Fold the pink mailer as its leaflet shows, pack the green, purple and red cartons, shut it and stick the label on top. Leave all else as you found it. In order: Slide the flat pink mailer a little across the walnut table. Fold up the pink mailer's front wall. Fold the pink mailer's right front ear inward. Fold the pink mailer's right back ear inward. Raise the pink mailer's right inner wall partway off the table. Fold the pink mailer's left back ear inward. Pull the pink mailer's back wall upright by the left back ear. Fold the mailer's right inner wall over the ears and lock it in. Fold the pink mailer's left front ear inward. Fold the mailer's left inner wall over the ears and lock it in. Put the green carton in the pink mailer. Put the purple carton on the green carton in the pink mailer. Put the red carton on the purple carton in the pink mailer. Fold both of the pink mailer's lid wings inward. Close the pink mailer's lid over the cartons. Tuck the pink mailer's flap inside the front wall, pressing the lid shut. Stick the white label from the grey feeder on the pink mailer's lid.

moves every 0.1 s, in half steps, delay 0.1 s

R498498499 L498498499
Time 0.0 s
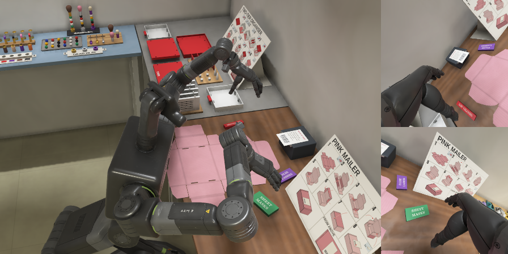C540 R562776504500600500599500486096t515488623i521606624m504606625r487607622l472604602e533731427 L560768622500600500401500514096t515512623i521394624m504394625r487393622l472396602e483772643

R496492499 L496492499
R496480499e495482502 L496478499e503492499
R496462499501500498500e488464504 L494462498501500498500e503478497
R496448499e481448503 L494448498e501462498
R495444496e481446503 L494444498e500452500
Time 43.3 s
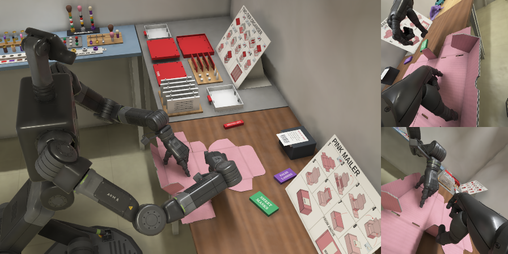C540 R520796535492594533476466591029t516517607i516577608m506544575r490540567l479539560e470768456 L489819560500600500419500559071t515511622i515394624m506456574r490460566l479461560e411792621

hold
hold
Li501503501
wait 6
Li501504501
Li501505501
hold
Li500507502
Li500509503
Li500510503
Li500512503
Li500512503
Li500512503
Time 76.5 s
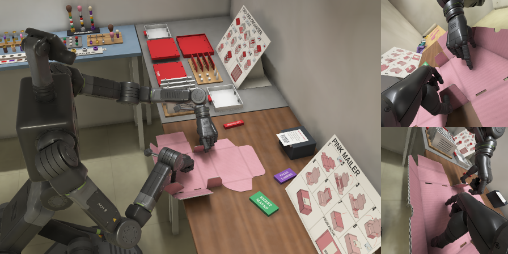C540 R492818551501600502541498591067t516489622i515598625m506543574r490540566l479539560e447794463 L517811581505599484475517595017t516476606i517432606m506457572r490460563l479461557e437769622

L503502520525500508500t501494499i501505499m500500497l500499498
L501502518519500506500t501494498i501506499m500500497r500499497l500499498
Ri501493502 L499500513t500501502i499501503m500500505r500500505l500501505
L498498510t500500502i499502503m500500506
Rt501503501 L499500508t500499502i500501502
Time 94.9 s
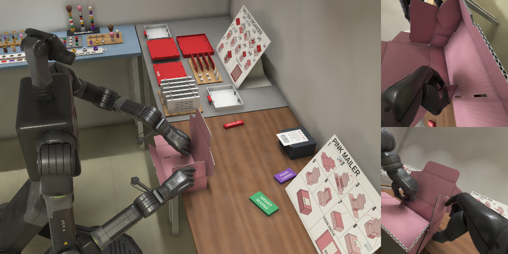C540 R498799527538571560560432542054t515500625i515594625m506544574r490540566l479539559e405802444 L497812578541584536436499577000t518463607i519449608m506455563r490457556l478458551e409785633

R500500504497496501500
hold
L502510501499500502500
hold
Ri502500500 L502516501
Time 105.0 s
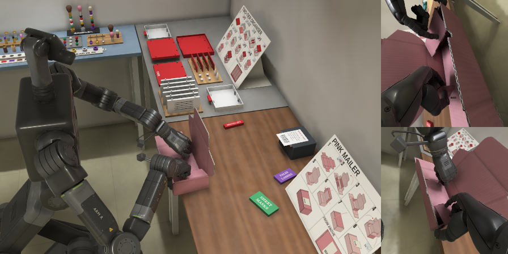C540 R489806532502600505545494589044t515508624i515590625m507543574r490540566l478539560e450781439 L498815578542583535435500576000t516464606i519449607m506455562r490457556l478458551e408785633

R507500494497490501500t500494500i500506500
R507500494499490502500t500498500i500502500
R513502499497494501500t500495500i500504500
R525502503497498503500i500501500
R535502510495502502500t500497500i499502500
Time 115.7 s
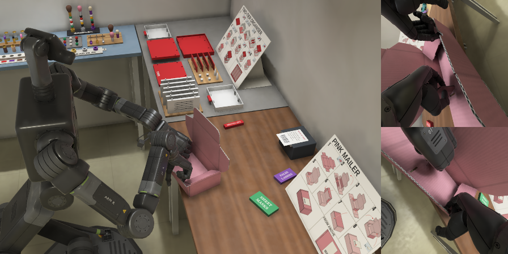C540 R489809533484594469580531552032t515516624i515581625m507544574r490540566l479539559e458786466 L498816579542583536435500576000t516464607i519450608m506455562r490457556l478458551e408785633

R501474498i500501500 L498510499
R497464497i500497500 L498506499
R493460495i500494501e520478497 L501500498
R490460492i500493501e528468490 L501496498
R489458491t500499500i500499500e529464486 L501494498
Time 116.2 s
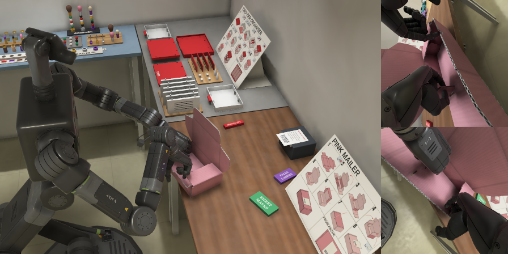C540 R488803533484594469580531552035t515516624i515587625m507544574r490540566l479539559e461784467 L498815579541584536435499576000t516464607i519450608m506455562r490457556l478458551e408785633

R485462490t500508499i500492499m500500498r500500499l500500499e526466484
R482466486t500496500i500498499m499500500r499500500l500500501e523466481 L498496499
R480472481e520468476
R479476478t500494501i500501501m500500501l500500501e518468473
R479480477t500494500i500504500e515468469
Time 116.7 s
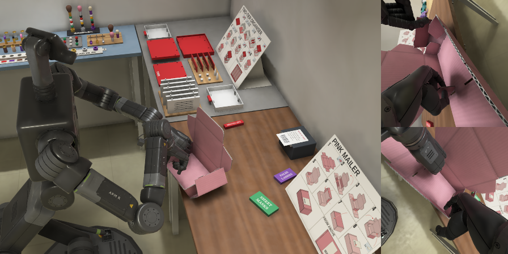C540 R485793530484594469580531552032t515515624i515581625m506543574r490540566l478539560e467775462 L498815578541584535436499577000t516463607i519450608m506455562r490457556l478458551e408784634

R481480477t500496500i500503500e512468470
R486486486e507478481
R494494493
hold
hold
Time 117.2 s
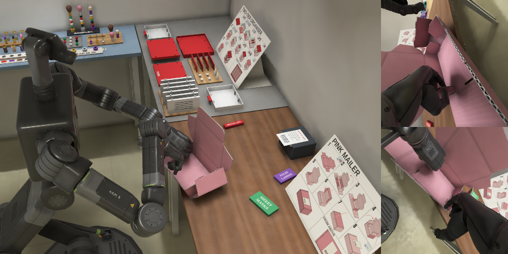C540 R481790525484594469580531552040t515509624i515584625m506544574r490540566l478539560e470768456 L498815578541584535436499577000t516463607i519450608m506455562r490457556l478458551e408784634

R498498499
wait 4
R496498499
hold
R498498499
hold
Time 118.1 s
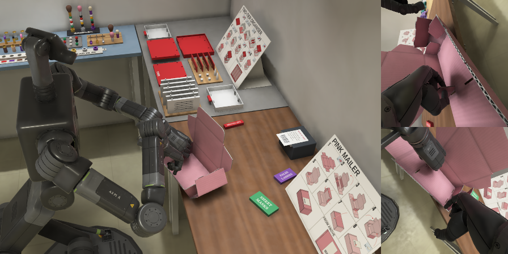C540 R481790525484594469580531552040t515509624i515584625m506544574r490540566l478539560e470768456 L498815578541584535436499577000t516463607i519450608m506455562r490457556l478458551e408784634

hold
R513498479513498494500t500499500i500501500e489488448
R525498458528494490500t500498500i500502500e471476396
R531498445535494488500e449478374
R530498447535492488500t500498500i500502500
R531498450536492486500
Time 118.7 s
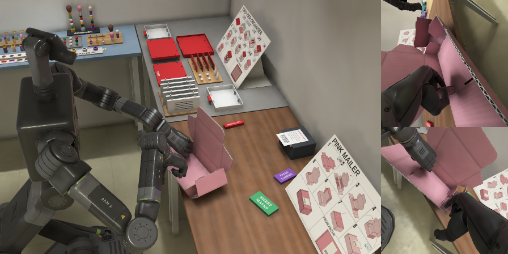C540 R486790518491599486579515559042t515508624i515586625m506544574r490540566l478539560e464765439 L498815578541584535436499577000t516463607i519450608m506455562r490457556l478458551e408785634

R532498453534494486500t500498500i500502500
R535500456534494486500
R538502464535492488500t500498500i500502500
R544506472535492488500t500498500
R547510480536492486500t500498500i500502500
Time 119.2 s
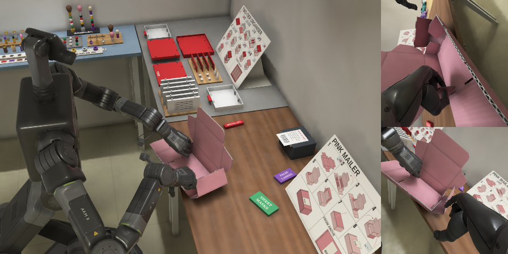C540 R496790508502599517575487565046t515505624i515588625m506544574r490540566l478539560e445758415 L498815578541584535436499577000t516463607i519450608m506455562r490457556l478458551e408784634

R548514487536494486500t500498500
R548516493536494486500t500498500i500502500
R546518503536492486500
R544522509533492487500t500498500i500502500
R542524515533494487500
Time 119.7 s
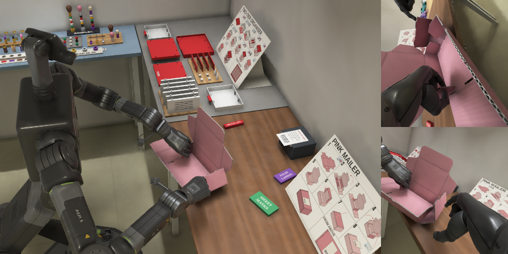C540 R509794507511588547567459561049t515503624i515591625m506544574r490540566l478539560e438756409 L498815578541584535436499577000t516463607i519450608m506455562r490457556l478458551e408784634

R541526521531496487500e487588542
R540528523531494487500t500498500i500502500e475620568
R536530523533494487500t500499500i500501500e474626586
R528526526529494486500t500498500i500502500e480600587
R517524533523496490500
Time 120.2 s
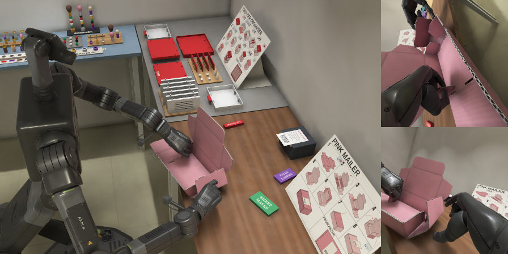C540 R520801512516568571559436549052t515501624i515593625m506544574r490540566l478539560e435779423 L498815578541584535436499577000t516463607i519450608m506455562r490457556l478458551e408784634

R501512535513494494500
R484506534504490500500
R474496526497486503500
R470490516496484505500
R468490511496486505500
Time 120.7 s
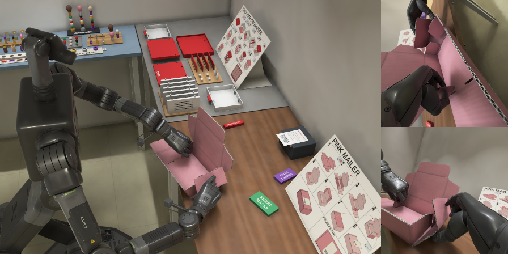C540 R517804520511563577554431549054t515500624i515594625m506544574r490540566l478539560e434788434 L498814578541584535436499577000t516463607i519450608m506455562r490457556l478458551e408784633

R466492510497490507500
R465494507495494507500
R463494507496500505500
R461494506499504504500
R463496507499506502500
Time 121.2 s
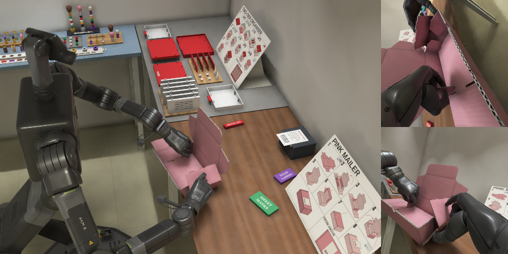C540 R508802522503566575555436554055t515499624i515594625m506544574r490540566l478539560e433785428 L498815578541584535436499577000t516463607i519450608m506455562r490457556l478458551e408784633

R464498505497510501500
R464498503499514502500e477482467
R473498502500510500500t501501500
R488498502500504500500
hold
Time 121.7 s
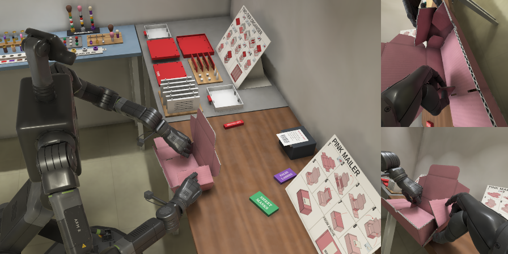C540 R500802522509566574559436549055t515499624i515594625m506544574r490540566l478539560e427782421 L498815578541584535436499577000t516463607i519450608m506455562r490457556l478458551e408785634

hold
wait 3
R501498503
hold
hold
hold
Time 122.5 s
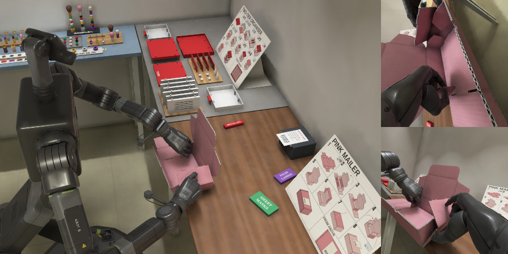C540 R501802523509566574560437549055t515499624i515594625m506544574r490540566l478539560e428781421 L498814578541584535436499577000t516463607i519450608m506455562r490457556l478458551e408785634

R509496510494494500500t501502500 L501504503
R519494518486486498500t501502501 L501506503
R522494520479484498500 L499508502
R518496520477484497500
R507496525472490495500i500499500 L501506503
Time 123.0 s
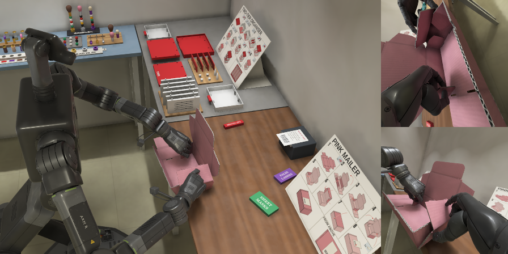C540 R504801525503574567554442561054t516501625i515594625m506544574r490540566l478539560e436777422 L498815578541584536436499577000t516463607i519450608m506455562r490457556l478458551e408785633

R497496529466494493500t499499499
R491498529463498490500
R490500526465498490500
R496498516478500495500i501500501e523490513
R500498506e510494506
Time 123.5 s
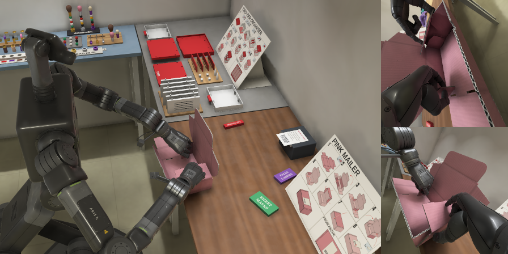C540 R503802531507590544547459578054t515500624i515594625m506544574r490540566l478539560e449768423 L498815578541584536436499577000t516463607i519450608m506455562r490457556l478458551e408785633

hold
hold
R494500498496502499500t500498501i500502500 L499510502
R487502495494506498500t500497500i500504499 L499514502
R483502495492508499500t500495500i500506499 L499518502
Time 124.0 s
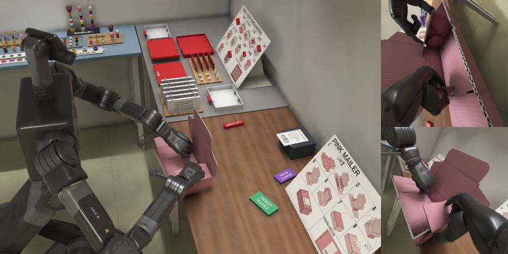C540 R502802531508591541548461578056t514498624i515596626m506544574r490540566l478539560e450767424 L498815578541584536436499577000t516463607i519450608m506455562r490457556l478458551e408785633

R483502495492508499500i500505500 L500520504
R483502495492508499500t500495500i500505499 L500522504
R479502494494510498500t501498500i500501500
R471502492495516496500t501496499i501503499
R464504494496520494500t500499500i500500501
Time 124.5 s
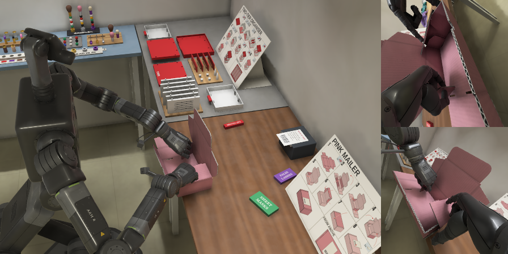C540 R496802528513593535554464576066t515492624i515603624m506544574r490540566l478539560e446769422 L498816578542583536436500577000t516463607i519450608m506455562r490457556l478458551e408785633

R466506499497524492500t500496499i500502499
R474504507496530490500
R484504513496534490500
R495504517496536494500
R510502523496536500500
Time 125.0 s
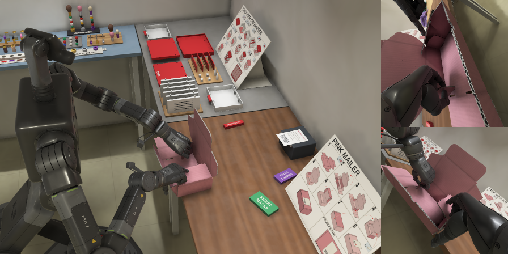C540 R490803528528592527569461561070t515489623i515603624m506544574r490540566l478539560e435782426 L498816578542583536436500577000t516463607i519450608m506455562r490457556l478458551e408785633

R524500527491532505500
R533498524488522513500i500504499
R537498519485512520500i500505498
R538500518487504523500
R534502516487500521500i501503499
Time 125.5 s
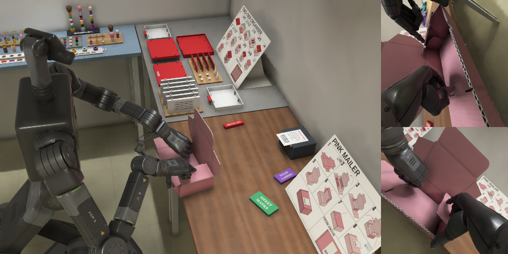C540 R495803533524596513584473548072t515487623i514604624m506544574r490540566l478539560e439792444 L498816578542583536436500576000t516463607i519450608m506455562r490457556l478458551e408785633

R524506510492498514500t501502501
R511508504i502503499
hold
Rt500504501
Re506496496
R500506496501502498500
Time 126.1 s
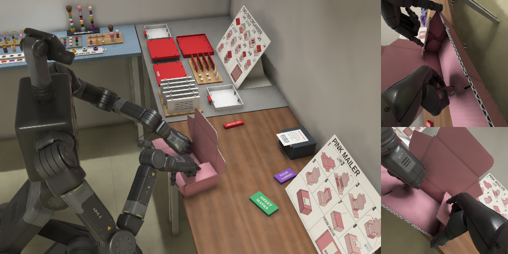C540 R499802535518598510585479549073t515487623i515605624m506544574r490540566l478539560e445791450 L498816578542583536435500576000t516464607i519450608m506454562r490457556l478458551e408785633

R497502490506504490500t500504501i502502499
R496498488508506486500
R495494485509508484500t500503501i501501500
R499498487506510485500i499502500
R501504487504510489500t500499500
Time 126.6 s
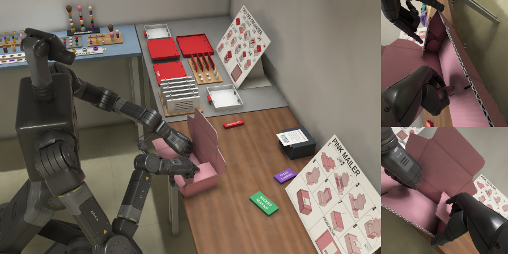C540 R498801532527595514585469543068t515490624i517604625m506544574r490540566l478539560e440792445 L498816578542583536435500576000t516464607i519450608m506454562r490457556l478458551e408785633

R503508488504512491500i499500500
R504508489504512491500t500498499
R507506492503510493500
R510504496501508496500t500499500
R519500501499504504500
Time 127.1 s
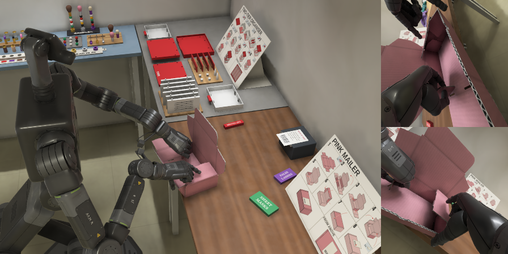C540 R499803529538592514585460533070t515490623i516605624m506544574r490540566l478539560e433795444 L498816578542583536435500576000t516464607i519450608m506454562r490457556l478458551e408785633

R523496507496500509500
R528494511496498511500
R528496511496498511500
R528496511496498511500
R525496512496500509500
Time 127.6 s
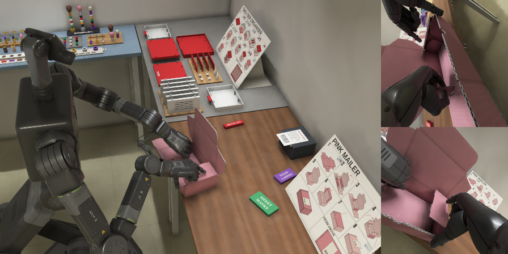C540 R503802530532594512588466534072t515487623i516605624m506544574r490540566l478539560e439794448 L498816578542583536435500576000t516464607i519450608m506454562r490457556l478458551e408785633

R519498507t499502501
Rt499503501
hold
R502500501t500504501
hold
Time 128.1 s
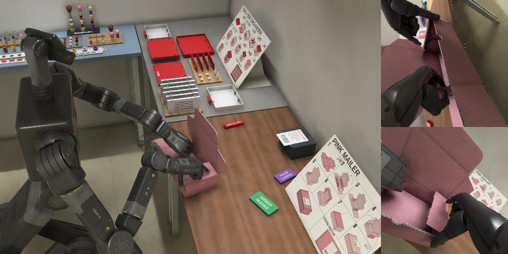C540 R506802532528596510589470534072t515488623i516605624m506544574r490540566l478539560e443793451 L498816578542583536435500576000t516464607i519450608m506454562r490457556l478458551e408785633

hold
hold
R504502501
hold
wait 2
R500500506499484502500
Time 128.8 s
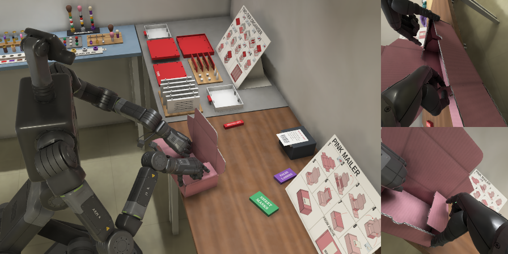C540 R506802532528596510589470534071t515489623i516605624m506544574r490540566l478539560e443793451 L498816578542583536435500576000t516464607i519450608m506454562r490457556l478458551e408785633

R497500512499470502500
R497502512498466506500e522470468
R497504512496470509500
R502508512489478517500t500502500
R503514510480486522500
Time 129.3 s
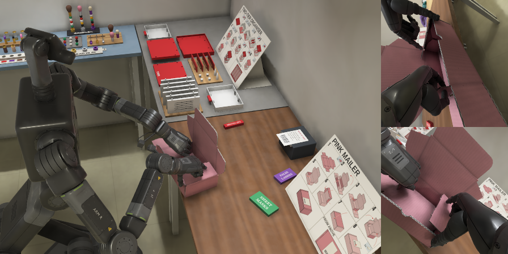C540 R505802535520597513580476555070t515489623i515605624m506544574r490540566l478539560e446788446 L498816578542583536435500576000t516464607i519450608m506454562r490457556l478458551e408785633

R503518510474494526500t500503500 L497518501
R504520506472500526500t500503500
R505520504474506526500i501498501 L498518499
R505518498478510528500
R503512497486508518500t501502501
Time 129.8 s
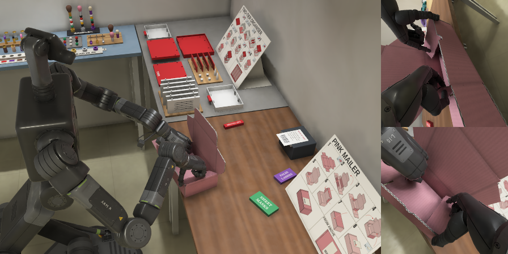C540 R505807535498600492581506558068t515492623i515606623m506544574r490540566l478539560e457784455 L498816578542583536435500576000t516464607i519450608m506454562r490457556l478458551e408785633

Ri500497501 L498518499
hold
R503502499i499496501
hold
hold
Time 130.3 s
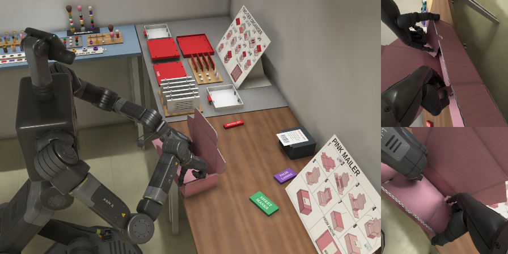C540 R504808535492599489582513556068t515492624i516606624m506544574r490540566l478539560e459783459 L498816578542584536435500576000t516464607i519450608m506454562r490457556l478458551e408785633

Rt501501500i499496501
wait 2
Rt500501500
Rt500501500
hold
Ri498497501
hold
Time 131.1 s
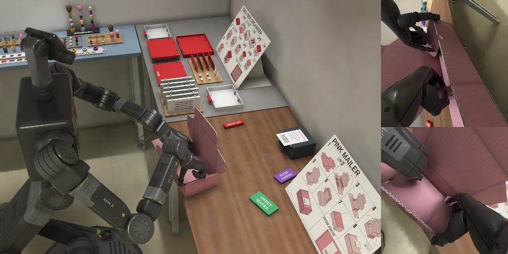C540 R505808535493599489582513556067t516492623i516605624m506544574r490540566l478539560e459783459 L498816578542584536435500576000t516464607i519450608m506454562r490457556l478458551e408785633

Rt500501500
Ri498496500
hold
Rt500501501
Ri499497501
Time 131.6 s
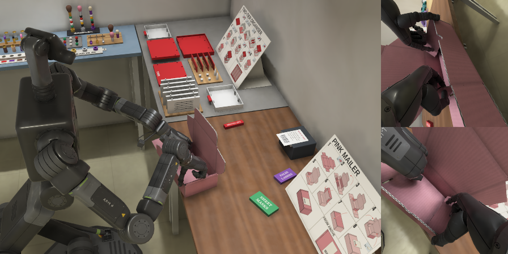C540 R505808535493599489582513556066t516493623i515603624m506544574r490540566l478539560e459783459 L498816578542584536435500576000t516464607i519450608m506454562r490457556l478458551e408785633

Rt500502501i499495502
Rt499501500i499494502
Ri500493502
Ri500493502
Ri500494501
